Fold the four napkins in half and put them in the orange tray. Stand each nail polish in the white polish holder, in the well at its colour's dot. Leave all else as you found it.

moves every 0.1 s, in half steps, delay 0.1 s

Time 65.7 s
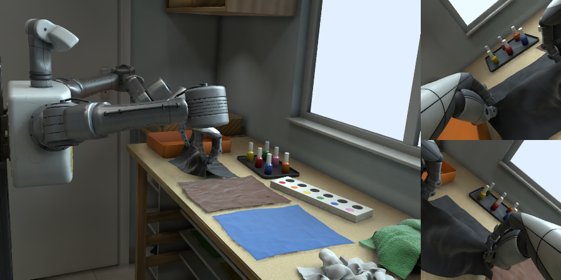C515 R502612622500600500591500541000t518547634i524567634m506557638r488557632e498550524 L483612664500600500409500459002t520444632i524430635m507422634r489428631e410561729

R498464500t501513495e494474498 L498462500t500493497
R498464500t501513495e494478498 L498464498t500493497
R500462498t501513495e494480498 L498464498t500493497e498472496
R500464498t501513495e494480496 L498462500t500493497
R498464498t501513495 L498462500t500493497
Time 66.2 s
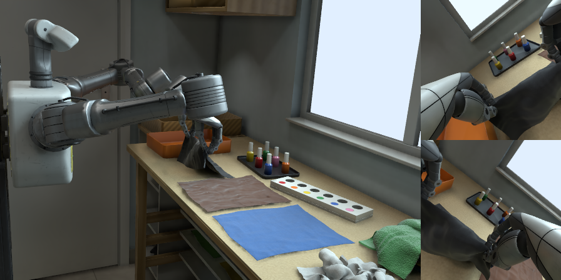C515 R502602621500600500591500541000t518547634i525567634m506557638r488556632e496542523 L483602664500600500409500459002t520444632i524430635m507422634r489428631e409553728

R498464498t501513495 L498464500t500493497
R498460498t501513495 L498464500t500493497
R498462498t501513495 L498462500t500493497
R498464498t501513495 L498466500t500493497
R498470498t501513495 L498470500t500493497
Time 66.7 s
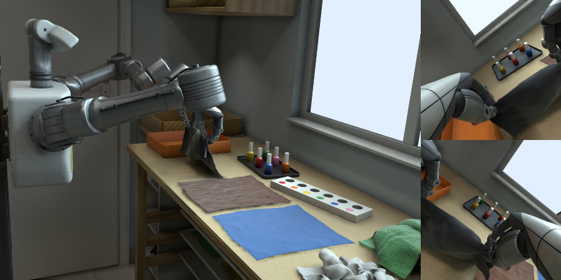C515 R502593621500600500591500541000t518547634i525567634m506557638r488556632e494537522 L483593664500600500409500459002t520444632i524430635m507422634r489428631e408548728

R498476498t501513495 L498476500t500493497
R498482498t501513495 L498482500t500493497
R500486500t501513495 L498488500t500493497
Rt501513495 Lt500493497
Rt501513495 Lt500493497
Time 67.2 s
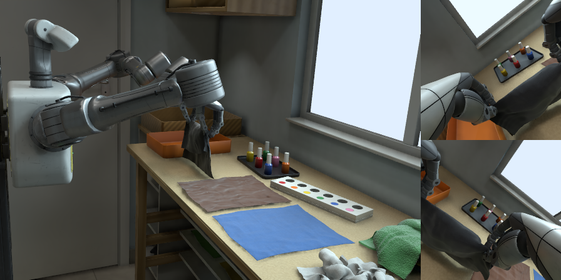C515 R502589621500600500591501541000t518547634i525567634m506557638r488556632e494535521 L483589664500600500409500459002t520444632i524430635m507422634r489428631e408546728

Rt501513495 Lt500493497
Rt501513495 Lt500493497
Rt501513495 Lt500493497
Rt501513495 Lt500493497
Rt501513495 Lt500493497
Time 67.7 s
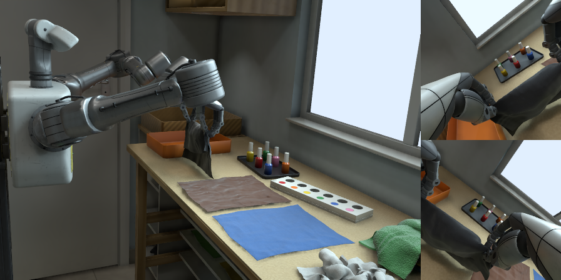C515 R502589621500600500591500541000t518547634i525567634m506557638r488556632e494535522 L483589664500600500409500459002t520444632i524430635m507422634r489428631e407545728

Rt501513495 Lt500493497
Rt501513495 Lt500493497
Rt501513495 Lt500493497
Rt501513495 Lt500493497
Rt501513495 Lt500493497
